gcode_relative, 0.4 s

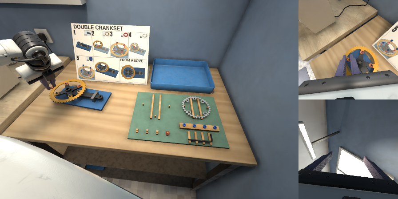R 384 -14 1883, 63 71 32, 44 2 -90, 128. L 379 619 965, 11 51 -85, 97 -22 -1, 15. Base. Head 22 48. Camera 143 30 1359, 62 26 -74, 38 -92 0

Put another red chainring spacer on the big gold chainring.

T2 G91 G1 X0.0 Y3.5 Z-9.9 A-0.2 B0.1 C1.5 S9.4
